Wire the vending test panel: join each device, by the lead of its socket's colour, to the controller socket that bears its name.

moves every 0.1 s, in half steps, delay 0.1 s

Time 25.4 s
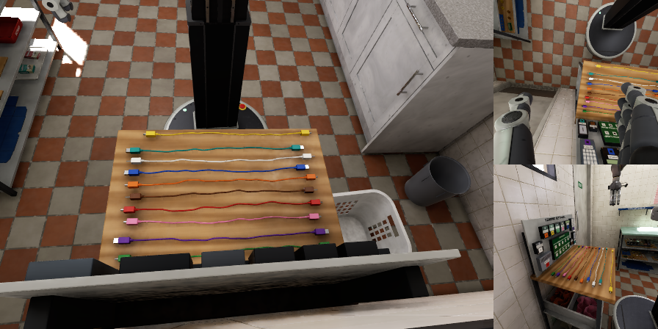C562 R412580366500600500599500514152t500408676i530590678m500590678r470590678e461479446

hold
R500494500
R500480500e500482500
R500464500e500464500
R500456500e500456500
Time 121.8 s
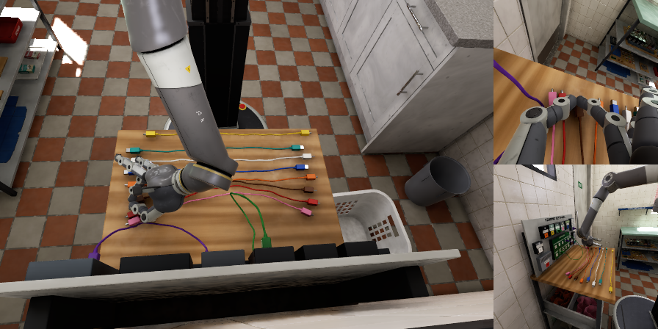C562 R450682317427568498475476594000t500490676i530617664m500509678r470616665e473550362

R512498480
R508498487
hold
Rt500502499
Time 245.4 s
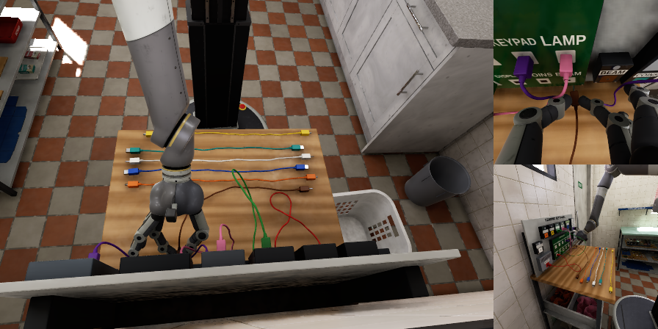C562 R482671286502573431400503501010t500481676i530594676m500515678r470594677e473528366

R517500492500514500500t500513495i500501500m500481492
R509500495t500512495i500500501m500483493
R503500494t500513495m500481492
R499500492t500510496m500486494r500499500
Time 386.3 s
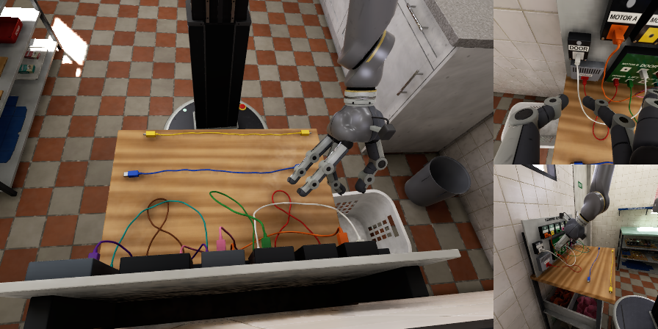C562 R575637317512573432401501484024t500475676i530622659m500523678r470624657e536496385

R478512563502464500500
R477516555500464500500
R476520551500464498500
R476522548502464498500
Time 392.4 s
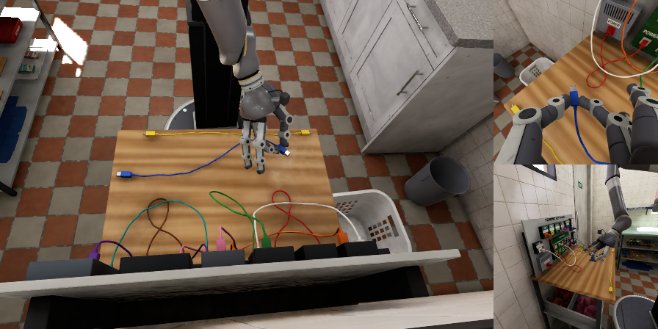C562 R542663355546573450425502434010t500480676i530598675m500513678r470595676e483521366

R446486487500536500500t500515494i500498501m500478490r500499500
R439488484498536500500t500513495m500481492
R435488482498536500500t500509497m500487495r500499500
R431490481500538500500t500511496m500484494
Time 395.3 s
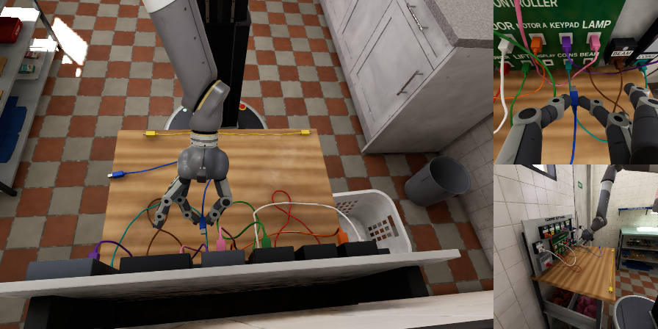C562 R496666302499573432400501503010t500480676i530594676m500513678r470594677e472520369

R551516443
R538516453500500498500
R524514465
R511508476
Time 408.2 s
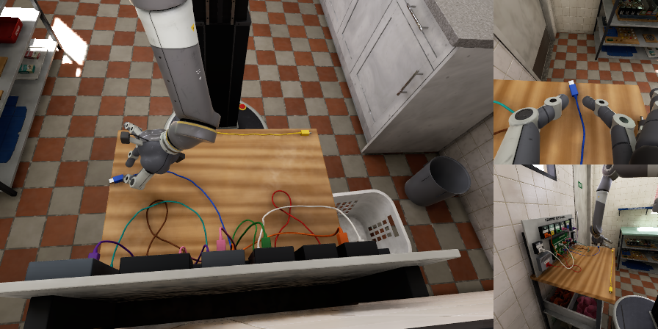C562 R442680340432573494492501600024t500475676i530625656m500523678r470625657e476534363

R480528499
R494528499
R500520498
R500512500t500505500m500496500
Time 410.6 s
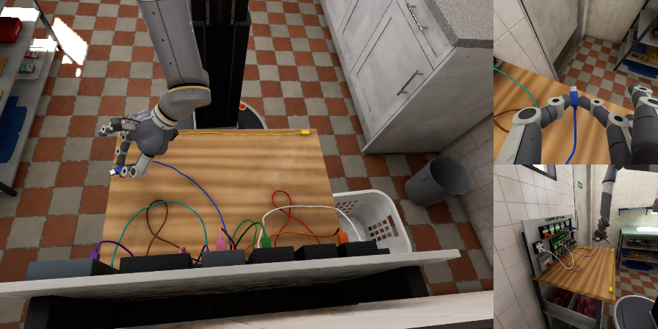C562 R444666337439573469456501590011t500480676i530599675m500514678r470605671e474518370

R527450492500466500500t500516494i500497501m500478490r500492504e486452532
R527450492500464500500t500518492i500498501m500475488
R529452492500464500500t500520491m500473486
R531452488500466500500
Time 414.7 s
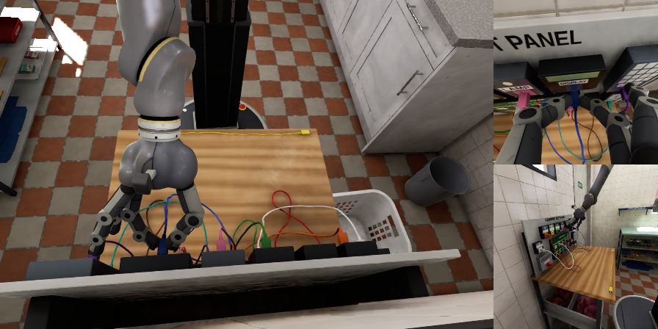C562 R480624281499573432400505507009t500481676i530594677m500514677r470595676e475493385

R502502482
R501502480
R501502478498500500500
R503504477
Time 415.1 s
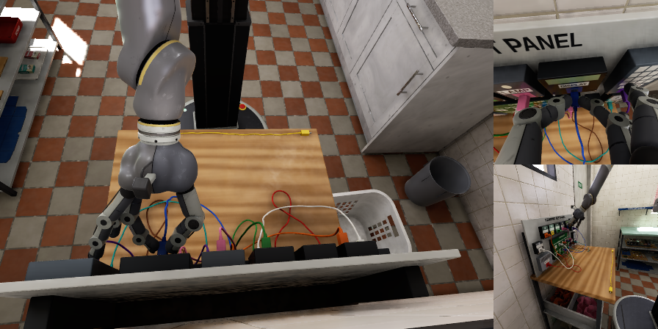C562 R480624279499573432400506507009t500481675i530594677m500514677r470595676e476494384

hold
hold
hold
R500502488t500522490i500501499m500467482r500501499
R499502494t500521491m500468484
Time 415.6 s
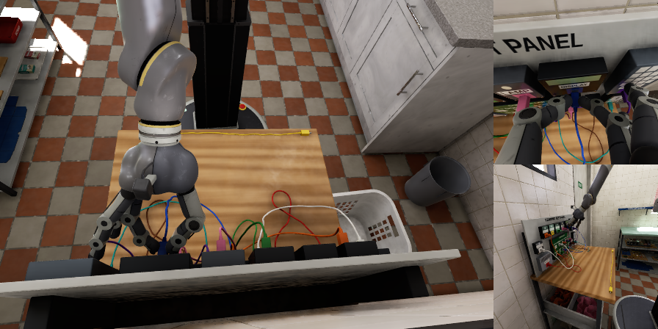C562 R480624279499573432400506507009t500482675i530594676m500514677r470595676e476494384

R499502496t500507498m500489496r500501500
Rt500499500i500500501m500501500r500500501
Rt500498500i500499501m500502500r500499501
R501502494t500497500m500503500
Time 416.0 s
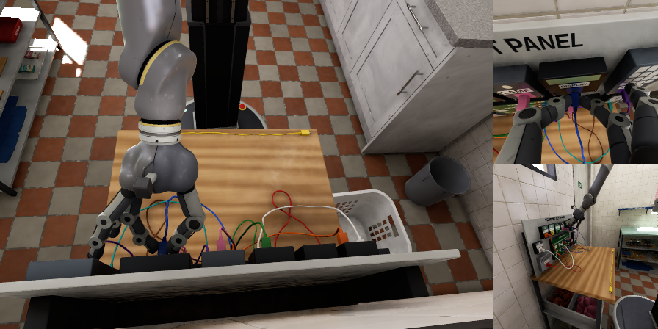C562 R480624279499573431400505507012t500480676i530596676m500516678r470596676e476494384

Rt500496500m500503500r500499500
hold
Rt500498500i500504498m500503500r500504498
Ri500517491m500503500r500517491
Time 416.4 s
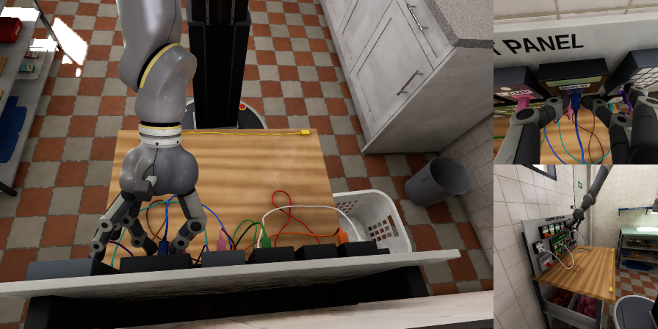C562 R480624279499573431400505507019t500477676i530594677m500519678r470595677e476494384

Ri500523486r500519489
R498500502i500522486r500518489
R495506509501498506500i500514489r500514490
R494512513501496510500t500499500i500509493r500511491
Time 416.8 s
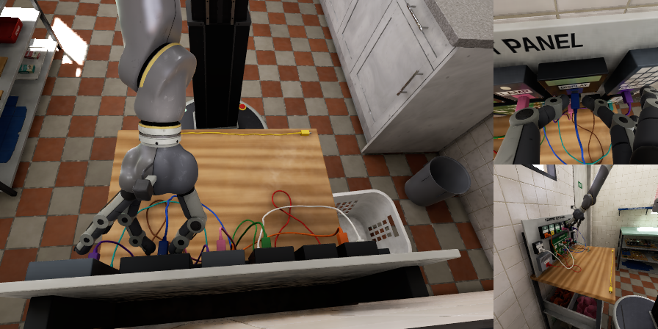C562 R480625279499573431400505507022t500476676i530618663m500521678r470615665e475494384

R497510508503496508500r500507494
R499504504i500505496
R498500502500500500500i500503497r500505496
Rt500504500i500502498m500496500
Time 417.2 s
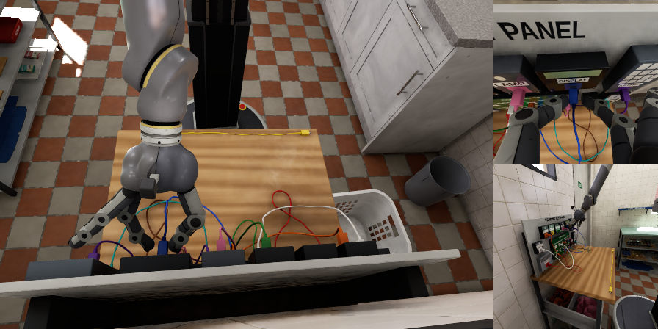C562 R479626281497574432400500505023t500476676i530623659m500522678r470622660e478494383

Rt500505500
Rm500496500r500501499
Rt500499500m500495500
Rt500499500m500495500
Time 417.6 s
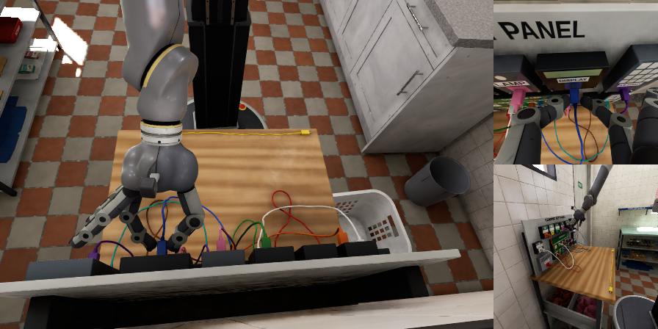C562 R479626281497573432400501505016t500479676i530622660m500518678r470625657e478494383

hold
Rm500499500
Rt500514495i500501499m500481492r500497502
Rt500527487i500498502m500463478r500494505
Rt500537480i500494505m500451465r500493506
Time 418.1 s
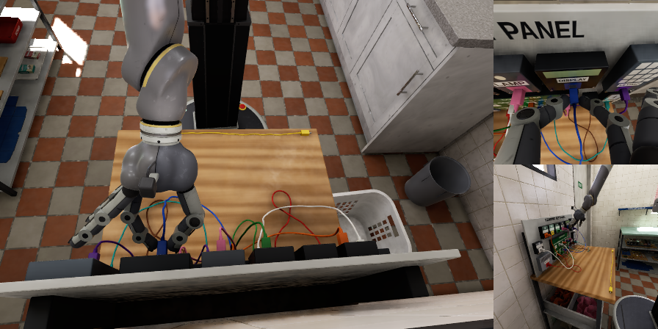C562 R479626281497573432400501505012t500478676i530622660m500514678r470624658e477494383

R500498498t500535481i500492506r500492506
R501498490i500491506r500492506
R502498482i500494504r500492506
R501498474i500498501r500492505
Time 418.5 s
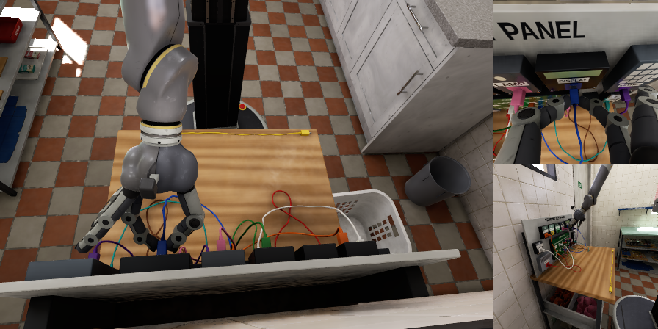C562 R479626281497574432400501505008t500481675i530611668m500513677r470615665e478494383

R502498469r500492505
R502496467i500503498r500492505
R502496466r500492505
R500498472r500492505
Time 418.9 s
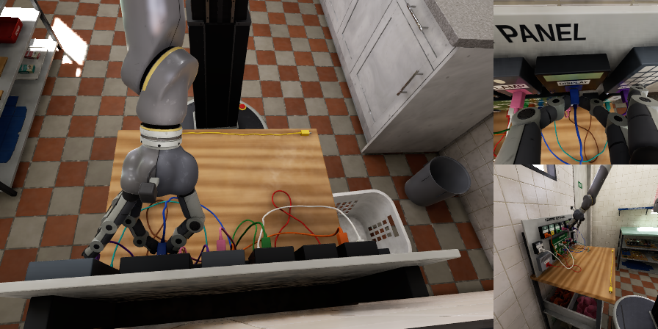C562 R480626279497574433400501505008t500481674i530603673m500513677r470606671e479495382

hold
hold
R500500484t500518493i500502499m500473487r500500499
R501500492t500499500i500501500m500499500r500502499
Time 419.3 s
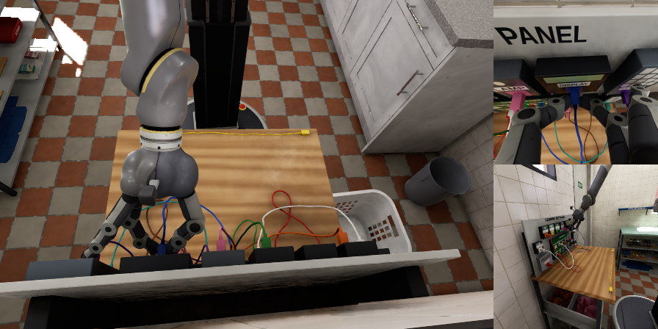C562 R480626279497574433400501505008t500481674i530604673m500513677r470598675e479495382

R499502494t500498500m500501500
R500500498t500499500i500499500m500499500r500502499
R501496506t500499500m500500499
R501488520t500498500i500502499m500502500r500502499
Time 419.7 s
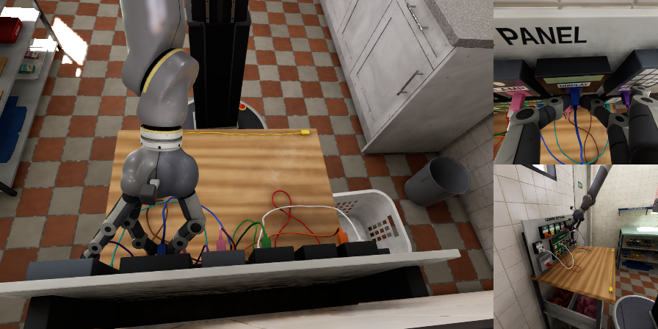C562 R480626279497573432400500505013t500479675i530604673m500515677r470600674e478495382

R499476538t500497499m500503499
R495466553500502498500t500498500
R489466570500506498500i500509494m500504500r500510494
R487474584500510498500t500500501i500514490m500504501r500513491
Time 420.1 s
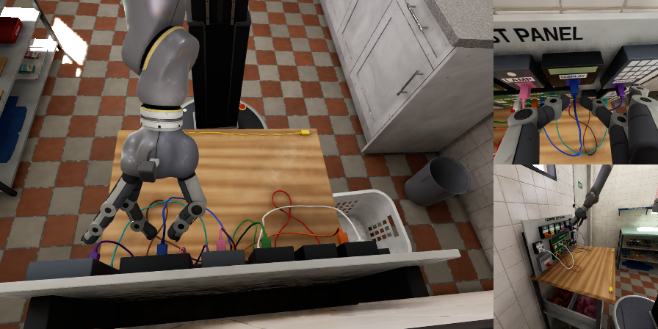C562 R479623285497573432400501505017t500477674i530603674m500517677r470602673e477489388

R483484587500516498500t500500501i500511492r500517488
R483496585500522500500t500499501i500516488m500502501r500512491e528466529
R484508581502528500500r500510492e542476513
R484516575502534500500i500511491m500501500
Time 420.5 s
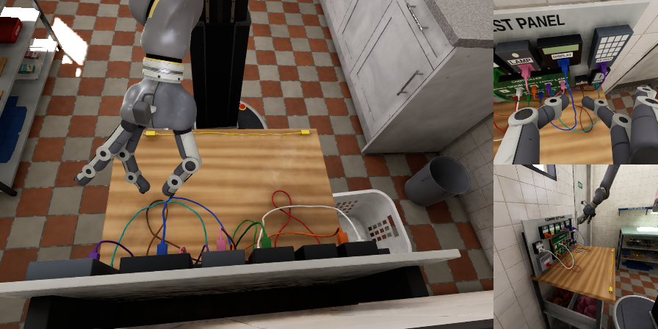C562 R475618306490573432402502517022t500476675i530613667m500521678r470619662e480479398

R481522573500538500500i500507493m500501500r500504496
R481526573500538500500r500502498
R483532571502538502500
R485538569502538502500i500505496
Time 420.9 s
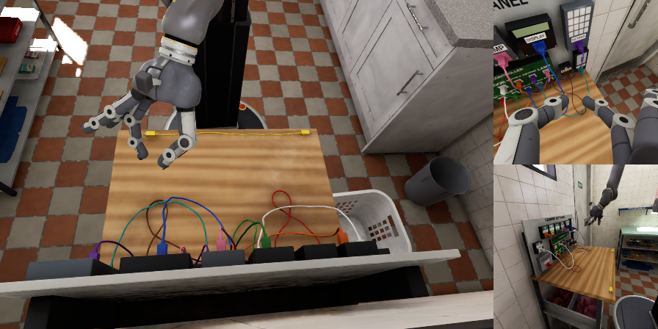C562 R471622322473573438410503543023t500476675i530621660m500522678r470624658e487478397

R488540564500538502500i500505496
R490542560500538502500
R489546556502538502500
R491548554502538500500
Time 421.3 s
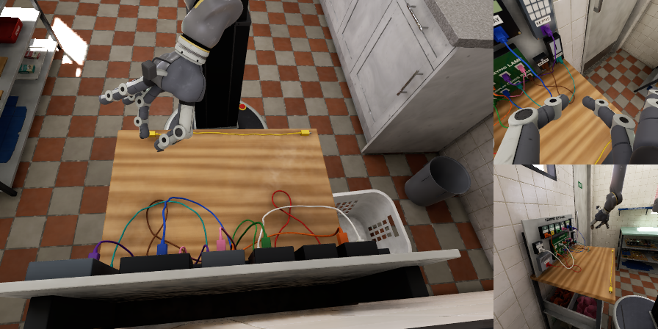C562 R468630337456573448426502567023t500476675i530624658m500522678r470624657e493482390

R495548553500538500500
R495550551500538502500
R494552547500536502500
R496552545502536500500
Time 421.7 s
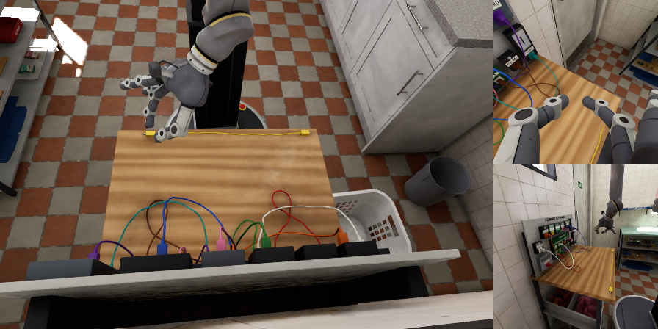C562 R466641349443573463448502585023t500476675i530625657m500522678r470624657e498492380

R496554545502538500500e513554462
R498556545500536500500e511558462
R497558543500536500500e511560464
R497560541502536500500e508562467
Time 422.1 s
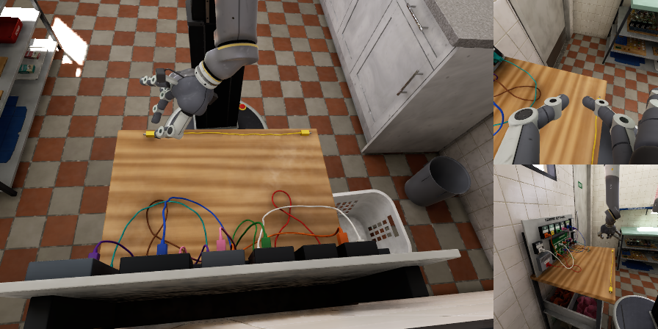C562 R465653360435573481474502597023t500476675i530625657m500522678r470624657e502504372

R499562540502536500500e502564469
R499560538500536500500e496562472
R500554534500532500500e493556477
R500546528502526500500
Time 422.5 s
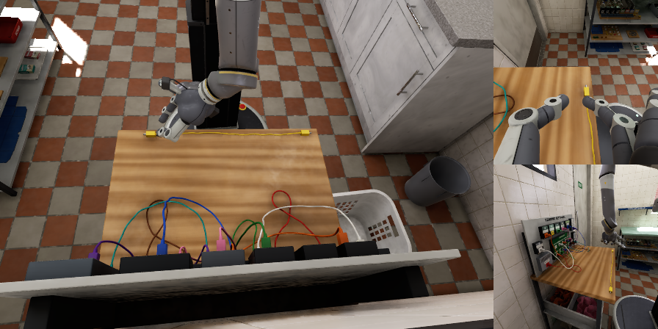C562 R464667370432573500502502600023t500476675i530625657m500522678r470624657e503518365

R498532518502520498500
R499520510500512498500
hold
hold
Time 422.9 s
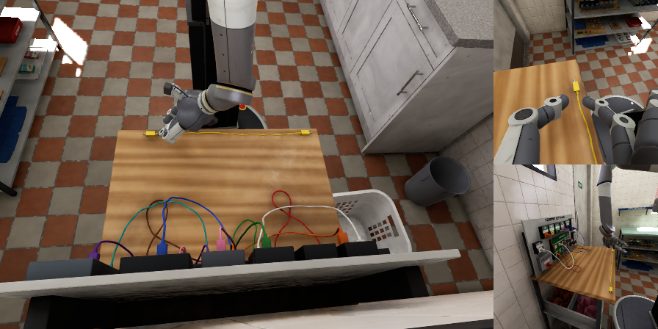C562 R464674374433573511517501599023t500476675i530625657m500522678r470624657e501526362

R500500500500500500500
hold
hold
hold
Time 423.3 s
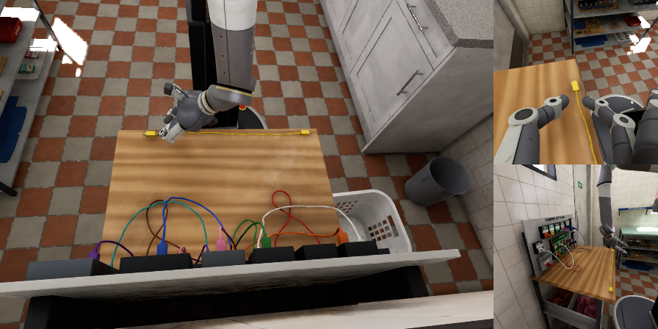C562 R464675374433573511518502598023t500476675i530625657m500522678r470624657e501526362

R492504501
R480512505
R467522506
R457528508
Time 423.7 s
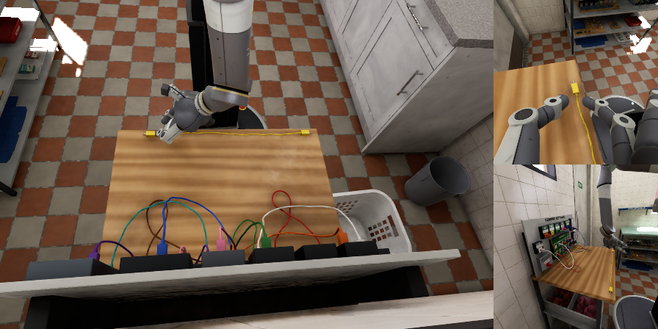C562 R461677375433573511518502598023t500476675i530625657m500522678r470624657e500527361

R461530507
R471532506e481534494
R484532502e483532494
R494528503500500500500
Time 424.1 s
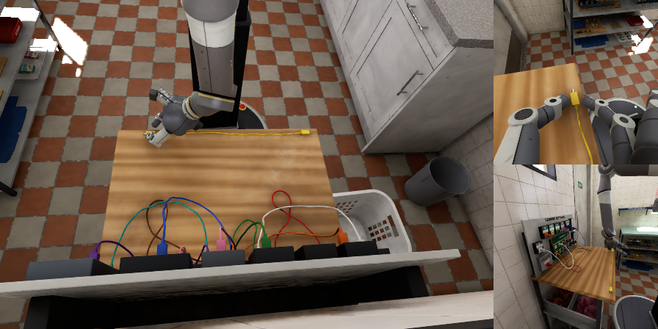C562 R453684376433573511518501598023t500476675i530625657m500522678r470624657e496534360

R500520500
R502512500t500503500m500496500
R503508504t500504500m500495500
R503506506
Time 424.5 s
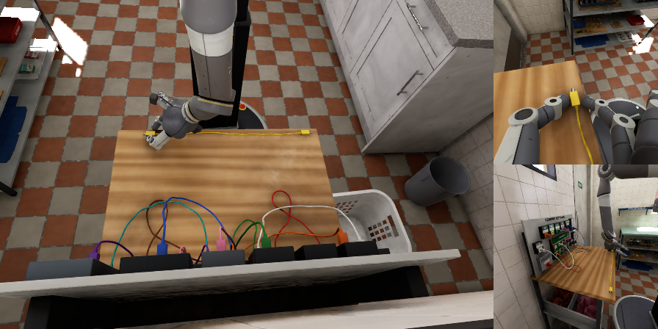C562 R453687377432573511518502598023t500476675i530625657m500522678r470624657e495539359

R503508506m500495500
Rt500505500m500495500
Rm500495500
R501508504m500494500
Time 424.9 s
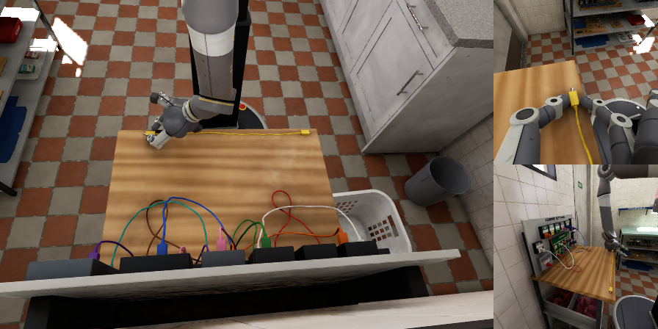C562 R453687377432573511518503598018t500477676i530625657m500518678r470624657e496539359

Rt500506500m500494500
Rt500504499m500495498
R501508506t500511495i500497503m500485493r500495504
R501502506t500518492i500493506m500476487r500493506
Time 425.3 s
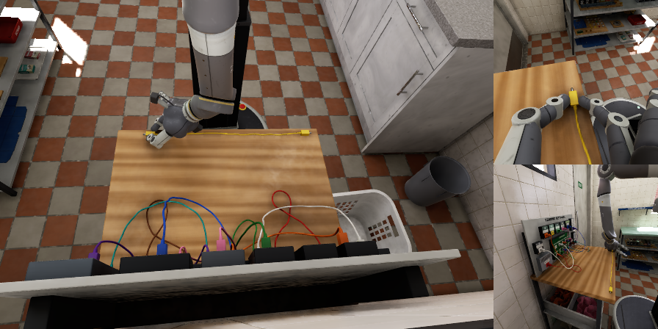C562 R453687377432573510518503598013t500478677i530625657m500514678r470624657e496539359

R501492506t500521491i500492506m500474487r500492506
R500474500502496500500i500492506m500475488r500492506
R499456494500490500500t500514495i500492506m500483493r500492506
R498446484500482500500t500509497i500492505m500490496r500492505e500446512
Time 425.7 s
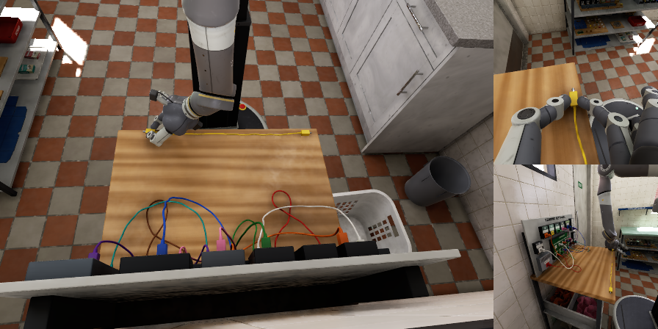C562 R453683377432573509516502599010t500479676i530616664m500513677r470615664e496536359

R497444474502476500500i500492505r500492505
R495446464500470500500i500492505m500488495r500492505
R494448454500464502500i500492505r500492505
R495448446500464502500i500492505m500489496r500492505
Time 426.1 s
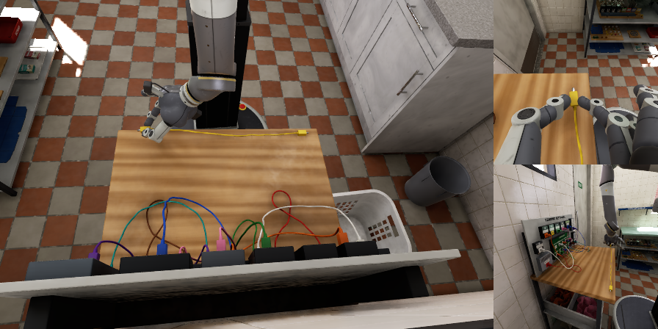C562 R453671370432573495495502600011t500479676i530606670m500513677r470606671e497523363

R496450442500464500500t500510496i500492504m500488495r500491504e489448524
R496452442500462500500t500512496m500485494e481450525
R497452444498462500500t500514495i500496502m500482492r500495502
R501454445498464500500t500516494i500497501m500479491
